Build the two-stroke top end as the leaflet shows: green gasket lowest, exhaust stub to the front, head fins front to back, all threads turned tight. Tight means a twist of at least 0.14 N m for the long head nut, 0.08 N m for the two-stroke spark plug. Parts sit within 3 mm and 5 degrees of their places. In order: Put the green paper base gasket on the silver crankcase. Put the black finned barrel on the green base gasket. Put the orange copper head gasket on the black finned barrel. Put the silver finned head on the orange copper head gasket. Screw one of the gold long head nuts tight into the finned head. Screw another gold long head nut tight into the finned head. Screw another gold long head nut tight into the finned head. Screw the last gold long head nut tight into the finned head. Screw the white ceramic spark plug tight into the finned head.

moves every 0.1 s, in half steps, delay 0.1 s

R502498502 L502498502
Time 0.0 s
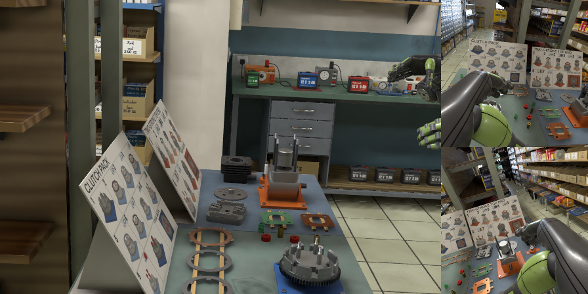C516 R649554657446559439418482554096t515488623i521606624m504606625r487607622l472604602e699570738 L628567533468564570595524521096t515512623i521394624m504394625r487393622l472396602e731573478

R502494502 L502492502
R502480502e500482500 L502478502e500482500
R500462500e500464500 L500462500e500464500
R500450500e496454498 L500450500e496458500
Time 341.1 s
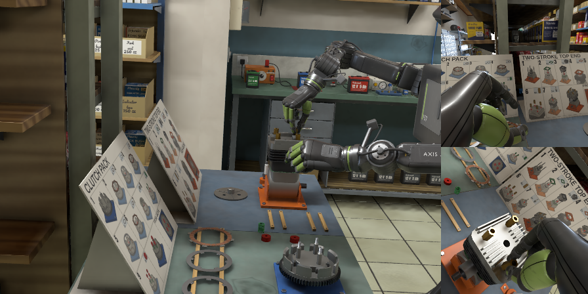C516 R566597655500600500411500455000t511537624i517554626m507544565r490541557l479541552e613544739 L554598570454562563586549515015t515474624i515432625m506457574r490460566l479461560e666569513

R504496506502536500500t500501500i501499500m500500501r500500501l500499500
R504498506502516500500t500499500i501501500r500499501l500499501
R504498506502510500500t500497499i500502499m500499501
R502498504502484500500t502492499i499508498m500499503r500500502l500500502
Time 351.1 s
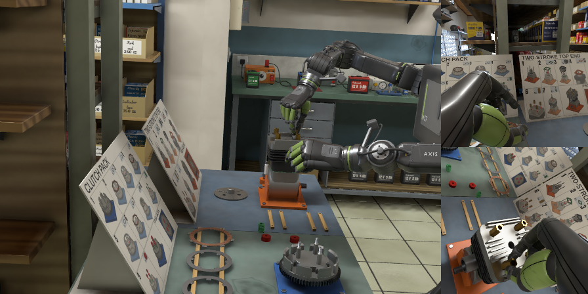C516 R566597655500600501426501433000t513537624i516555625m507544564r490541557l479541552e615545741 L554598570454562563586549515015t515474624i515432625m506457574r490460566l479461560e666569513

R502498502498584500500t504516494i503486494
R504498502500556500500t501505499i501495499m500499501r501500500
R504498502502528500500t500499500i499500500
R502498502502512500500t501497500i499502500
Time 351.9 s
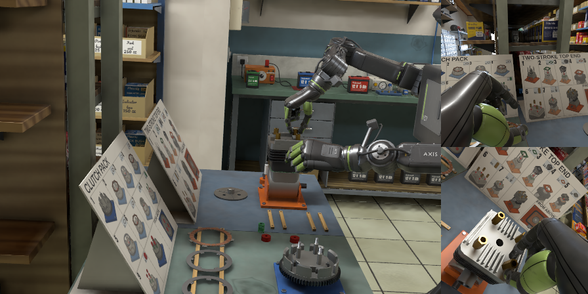C516 R566597655501600500401501485008t513530624i515562625m507544565r491541558l478541552e611542734 L554598570454562563586549515015t515474624i515432625m506457574r490460566l479461560e666569513

R502498504500410500500m500498504r500500503
R500498502500412500500m500499504r500500502l500500502
R500500500498414500500i500499500m500499504r500500502
R502498500498416500500r500500502l500500502
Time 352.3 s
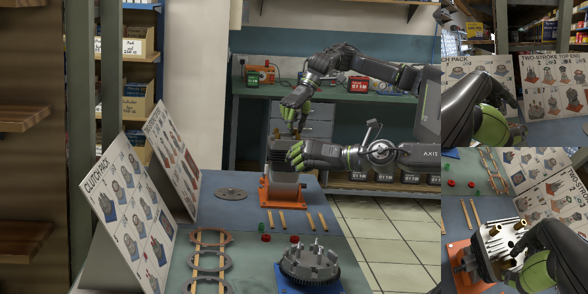C516 R566597656501600501425501434010t514529625i515565626m507543570r490540562l478539556e614548742 L555597571454563563586549515015t515474624i515432625m506457574r490460566l479461560e666569513

R502498502500414500500m499501503r500500503l501500503e486532484
R504500502500412500500l501500502
R504500502500414500500
R504500502498444500500i500501500
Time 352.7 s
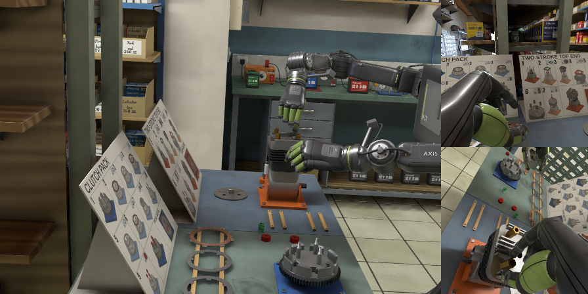C516 R566597655500600501486501401009t515529625i515564626m506543574r490540566l479539559e611556739 L554598570454563563586549515015t515474624i515432625m506457574r490460566l479461560e666569513

R504500502498478500500
R504500502
hold
hold
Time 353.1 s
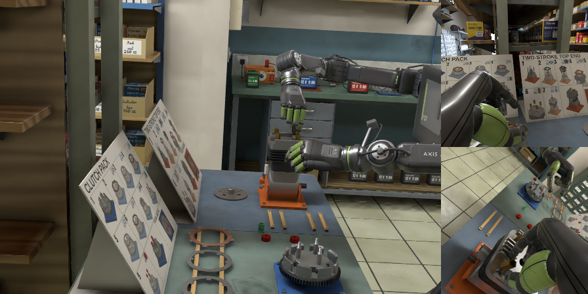C516 R566597655500600500511500401009t515529625i516564626m506543574r490540566l479539560e609559735 L554598570454562563586549515015t515474624i515431625m506457574r490460566l478461560e666569513

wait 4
Ri499501500
hold
hold
hold
R502500504502462502500
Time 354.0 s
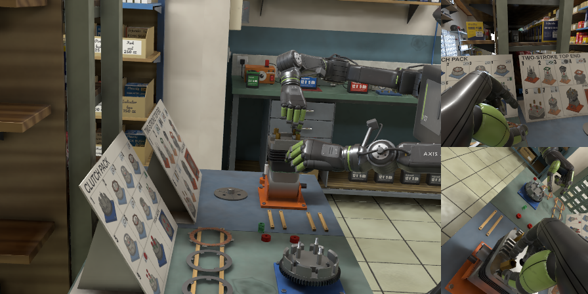C516 R566597655500600500511500401009t515529625i516564625m506543574r490540566l479539560e609559735 L554598570454563563586549515015t515474624i515431625m506457574r490460566l478461560e666569513

R504500504502424502500t500506500i500496500
R504500502500410502500e470504416
R504500500500414500500t500506500i500495500
R504500502500442500500t500505499i501494499
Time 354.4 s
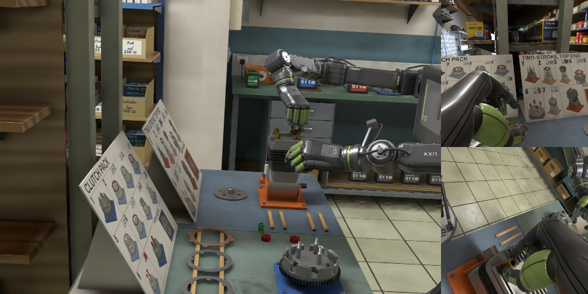C516 R566597655499600500552501414006t515533625i515563626m506543575r490540566l479539560e605560724 L554598570454563563586549515015t515474624i515432625m506457574r490460566l479461560e666569513

R504500504500472500500t501512495i502486495m500500497r500500497l500500498
R506500508502486500500t502523491i504477491
R506502508502496500500t503524491i504478491m500500497r500500497l501500497
R504500506500524500500t504520493i503482493m500500497r500500497e504496522
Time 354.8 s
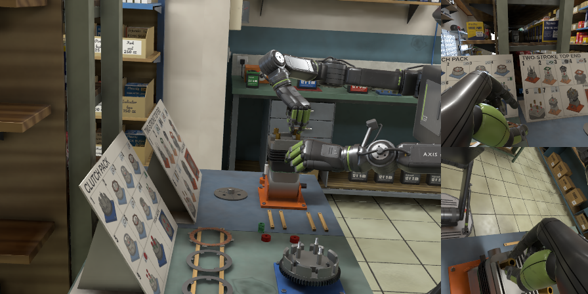C516 R566597655499600500575501434000t513537623i516557624m506544572r490540564l479539558e603559716 L554598570454563563586549515015t515474624i515432625m506457574r490460566l479461560e666569513

R502500504500554500500t506522492i504481492m500500497r500500497l501501498
R502500504500570500500m500500497r500500497l500500498
R504500504500574500500t508522491i500480491m500500497r500500497l500500498
R506498504498574500500t509518493i493486494m500500497l500500498e524494566
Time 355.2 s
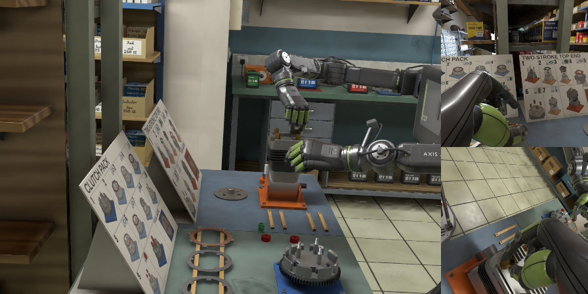C516 R566598655499600501544501410000t507543622i527551623m506544568r490540560l479540555e605559725 L554598570454563563586549515015t515474624i515432625m506457574r490460566l479461560e666569513

R504496502498574500500t510516494m500500497r500501497l500501498
R500496500498572500500i497483492m500500497l500501498
R500496500498568502500
R498496502498546502500t513511497i499487494m500500501r500500502l500500501
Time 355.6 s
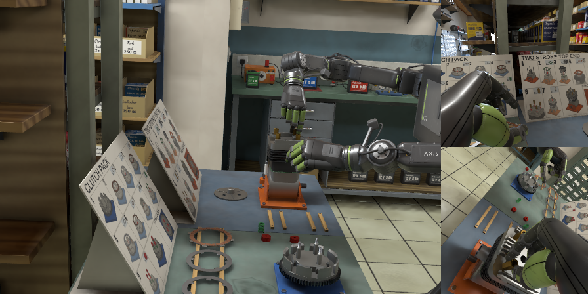C516 R567597655500600501493501400000t503540622i517554624m506544564r491541557l479541552e610557737 L555597570454562563586549515015t515474624i515432625m506457574r490460566l479461560e666569513

R496498504500522502500t511499500i500502499m500500502r500499506l500499505
R498498504500512502500t510490502i498511501m500500506r500499504l500499504e502488502
R500498504500502502500t510490501i498512501m500500506r499500506l500499505
R504498506500464500500t506492501i498509502m500500506e486530480
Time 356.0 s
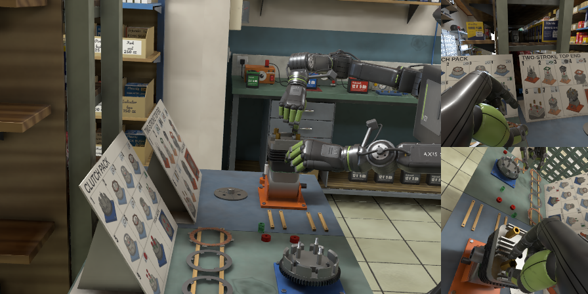C516 R566597655500600501476501403000t511535623i517557624m507544567r491540562l478540556e612555741 L554598570454563563586549515015t515474624i515432625m506457574r490460566l479461560e666569513

R504500502500422500500t502497501i500503501m500500502r500500502
R504500500500398500500m499500503r500500501l501500501
R504498498500396500500i499500500
R504500500500430498500
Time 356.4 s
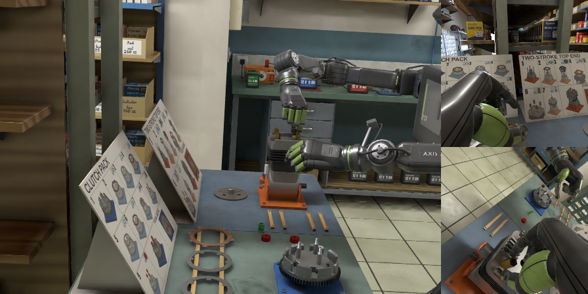C516 R566597656499600500531501405012t516527625i516565626m506543573r490540566l479539559e608561732 L554598571454563563586549515015t515474624i515431625m506457574r490460566l478461560e666569513

hold
R504500504
hold
hold
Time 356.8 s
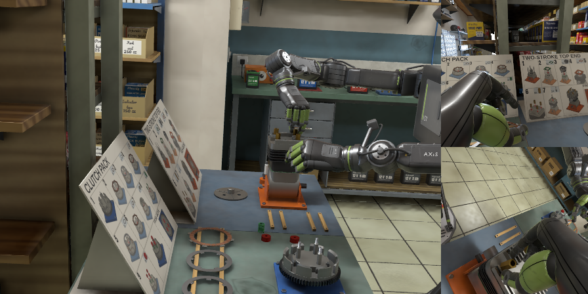C516 R566597655499600500551501414011t515528625i515565626m506544574r490540566l479539560e605561724 L554598570454563563586549515015t515474624i515431625m506457574r490460566l478461560e666569513

hold
hold
hold
hold
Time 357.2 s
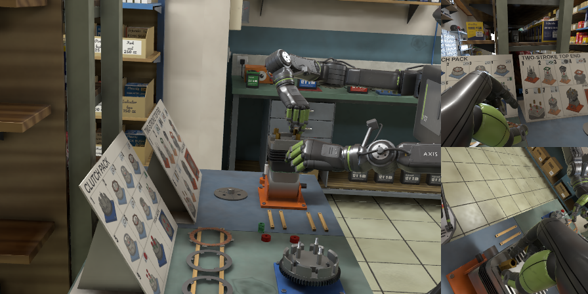C516 R566597655499600500550501414011t515528625i515565626m506544574r490540566l479539560e605561724 L554598570454562563586549515015t515474624i515431625m506457574r490460566l478461560e666569513

hold
hold
hold
hold
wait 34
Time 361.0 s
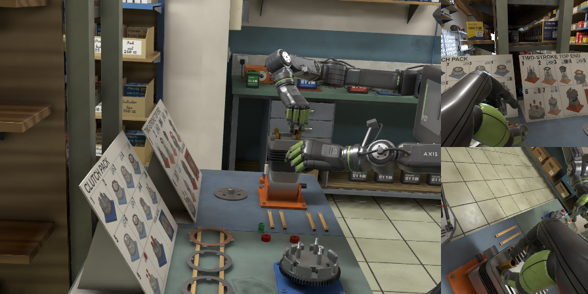C516 R566597655499600500550501414011t515528625i515565626m506544574r490540566l479539560e605561724 L554598570454563563586549515015t515474624i515431625m506457574r490460566l478461560e666569513

R504500504494504510500t500497500i500503500
R506500504488510522500e518504550
R508500506486514526500
R508500506486514526500
